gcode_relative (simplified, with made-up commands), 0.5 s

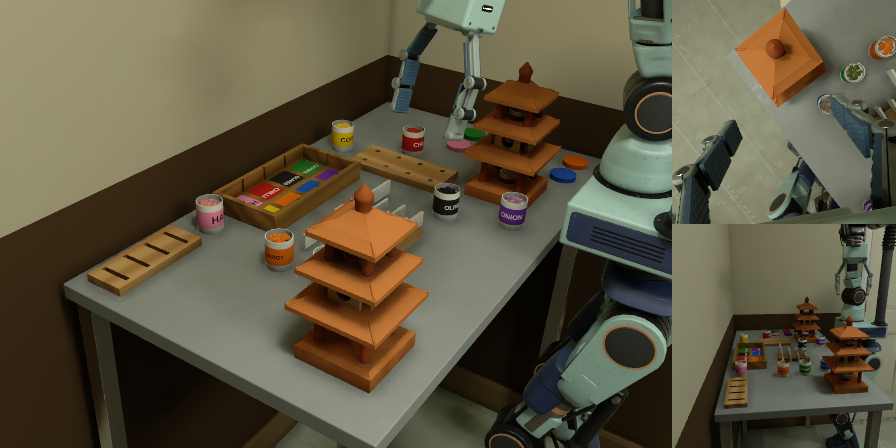R 230 456 363, 8 24 -97, 93 -37 -1, 100. Base. Camera -194 1317 748, 47 -72 -51, -83 -56 4

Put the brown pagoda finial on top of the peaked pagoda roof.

M2
